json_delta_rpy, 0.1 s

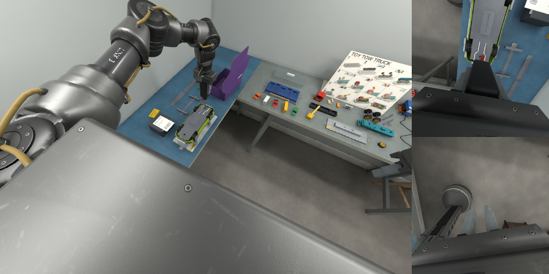R 428 -381 1220, 0 0 -100, 34 -94 0, 20. L 650 309 1068, 0 1 -100, 10 100 1, 42. Base. Camera 108 29 1616, 44 22 -87, 45 -89 0

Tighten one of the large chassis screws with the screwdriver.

{"left": {"grip": 0.29}}
